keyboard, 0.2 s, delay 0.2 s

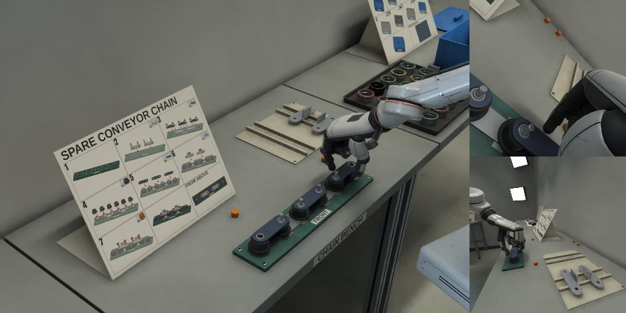R 311 913 1378, 9 99 14, -77 -2 64, 27, tips 21 33 176, 22 101 178, 9 62 100, -14 56 90, -31 55 82. Base. Camera 968, 2 54 84, 100 -3 0

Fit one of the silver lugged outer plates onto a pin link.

> r2 thumb 1 -2 0 index 0 2 -1 middle 0 0 2
